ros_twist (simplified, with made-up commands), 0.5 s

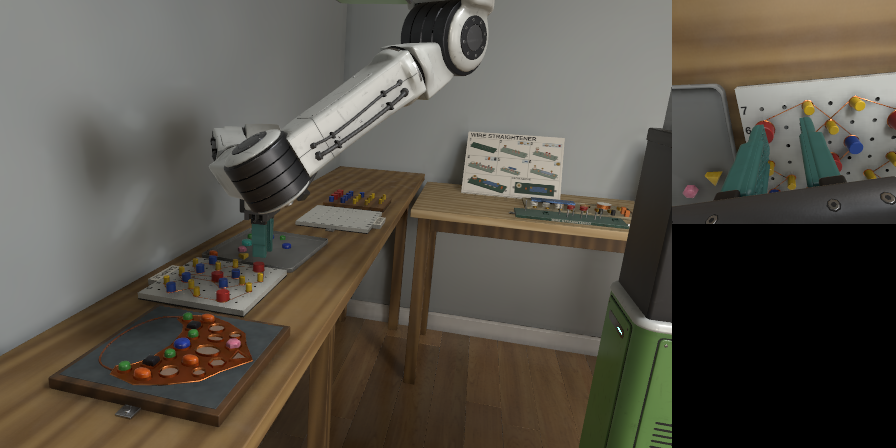R 671 -73 78, 0 0 -100, -7 100 0, 32. Base. Camera 279 904 431, 22 -94 -27, -97 -25 5

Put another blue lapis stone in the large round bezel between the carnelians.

twist: {linear: {x: 0.024, y: -0.233, z: -0.001}, angular: {x: 0.00, y: 0.00, z: 0.05}}
gripper: {position: 0.032}
cmd_vel: {linear: {x: 0.000, y: 0.000}, angular: {z: 0.000}}
